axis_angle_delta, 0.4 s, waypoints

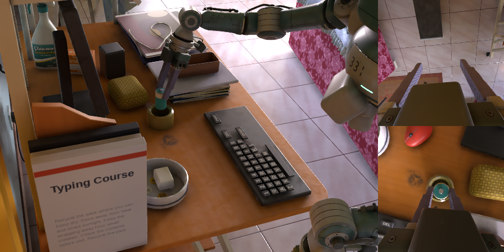R 421 -441 112, 35 8 -93, 21 -98 0, 32. L 397 295 121, 0 0 -100, 0 -100 0, 80. Camera 775 641 870, -30 -73 -61, -94 34 5

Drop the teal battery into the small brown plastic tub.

right position: 0.0 0.1 -2.1; rotation: 0.22 -0.02 0.98 0.7; gripper: 0.0
left position: 0.0 0.0 0.0
